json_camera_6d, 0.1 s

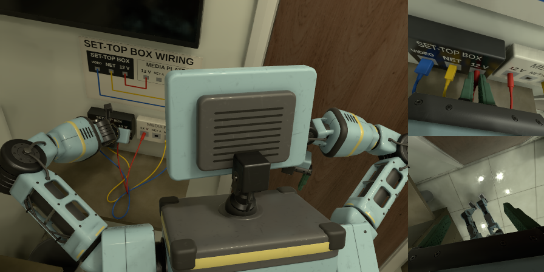R 231 134 1045, -11 74 67, 96 24 -10, 110. L -301 -7 1258, 4 0 100, 98 17 -4, 11. Base. Camera 1010, 11 -74 -66
{"right": {"position": [0.231, 0.134, 1.045], "rotation": [0.237, -0.634, 0.736, 0.965, 0.241, -0.103], "gripper": 0.110}, "left": {"position": [-0.301, -0.007, 1.258], "rotation": [0.171, -0.985, -0.007, 0.984, 0.171, -0.040], "gripper": 0.011}, "base": [0.000, 0.000, 0.000]}

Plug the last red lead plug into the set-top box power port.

{"right": {"position": [0.231, 0.133, 1.047], "rotation": [0.237, -0.632, 0.738, 0.965, 0.241, -0.103], "gripper": 0.110}, "left": {"position": [-0.301, -0.009, 1.263], "rotation": [0.172, -0.985, -0.016, 0.984, 0.172, -0.040], "gripper": 0.000}, "base": [0.000, 0.000, -0.001]}
